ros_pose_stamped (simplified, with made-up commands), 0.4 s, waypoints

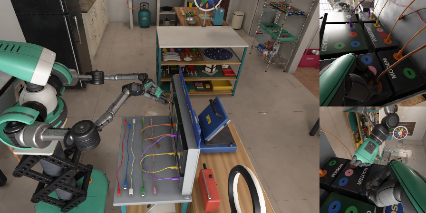R 619 111 1103, 76 1 -64, -1 100 0, 0, tips 15 39 124, 18 50 125, 7 44 68, -10 41 60, -22 41 55. L 683 245 967, 75 6 -66, -8 100 1, 0, tips 12 -35 124, 16 -56 126, 7 -45 63, -10 -43 56, -22 -42 51. Base. Camera 568 -888 1840, 5 78 -62, 100 -5 2
right_pose: {position: {x: 0.6187, y: 0.1113, z: 1.1033}, orientation: {x: -0.002, y: 0.907, z: 0.003, w: 0.422}}
right_gripper: {position: 0.0000}
right_thumb: {thumb_x: 0.0155, thumb_y: 0.0386, thumb_z: 0.1237}
right_index: {index_x: 0.0181, index_y: 0.0496, index_z: 0.1251}
right_middle: {middle_x: 0.0065, middle_y: 0.0443, middle_z: 0.0676}
right_ring: {ring_x: -0.0099, ring_y: 0.0411, ring_z: 0.0602}
right_little: {little_x: -0.0215, little_y: 0.0406, little_z: 0.0550}
left_pose: {position: {x: 0.6833, y: 0.2455, z: 0.9671}, orientation: {x: -0.035, y: 0.910, z: 0.019, w: 0.413}}
left_gripper: {position: 0.0004}
left_thumb: {thumb_x: 0.0115, thumb_y: -0.0350, thumb_z: 0.1243}
left_index: {index_x: 0.0163, index_y: -0.0560, index_z: 0.1263}
left_middle: {middle_x: 0.0066, middle_y: -0.0448, middle_z: 0.0628}
left_ring: {ring_x: -0.0100, ring_y: -0.0427, ring_z: 0.0559}
left_little: {little_x: -0.0219, little_y: -0.0421, little_z: 0.0509}
base: {forward: 0.0000, left: 0.0000, turn_left: 0.000}

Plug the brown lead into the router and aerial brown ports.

right_pose: {position: {x: 0.6201, y: 0.1113, z: 1.1024}, orientation: {x: -0.002, y: 0.907, z: 0.003, w: 0.421}}
right_thumb: {thumb_x: 0.0154, thumb_y: 0.0430, thumb_z: 0.1224}
right_index: {index_x: 0.0181, index_y: 0.0505, index_z: 0.1251}
right_middle: {middle_x: 0.0066, middle_y: 0.0444, middle_z: 0.0676}
right_ring: {ring_x: -0.0100, ring_y: 0.0412, ring_z: 0.0600}
right_little: {little_x: -0.0212, little_y: 0.0406, little_z: 0.0552}
left_pose: {position: {x: 0.6951, y: 0.2474, z: 0.9662}, orientation: {x: -0.035, y: 0.909, z: 0.019, w: 0.415}}
left_gripper: {position: 0.0006}
left_thumb: {thumb_x: 0.0179, thumb_y: -0.0670, thumb_z: 0.1095}
left_index: {index_x: 0.0225, index_y: -0.0245, index_z: 0.1096}
left_middle: {middle_x: 0.0065, middle_y: -0.0449, middle_z: 0.0635}
left_ring: {ring_x: -0.0105, ring_y: -0.0421, ring_z: 0.0564}
left_little: {little_x: -0.0215, little_y: -0.0422, little_z: 0.0510}
base: {forward: -0.0002, left: 0.0000, turn_left: 0.000}
